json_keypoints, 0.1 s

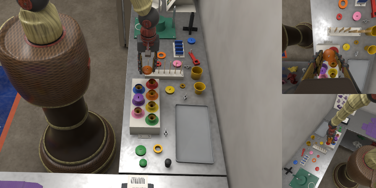R 488 -80 168, -1 1 -100, 100 4 -1, 45. Camera 474 -974 1093, -1 62 -78, 100 1 0
{"arm": {"points": [489.1, -81.1, 288.2, 455.8, -80.9, 168.5, 520.7, -78.6, 168.1]}}

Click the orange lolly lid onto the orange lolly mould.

{"arm": {"points": [497.9, -111.7, 281.7, 470.2, -117.6, 161.7, 526.0, -105.7, 161.7]}}
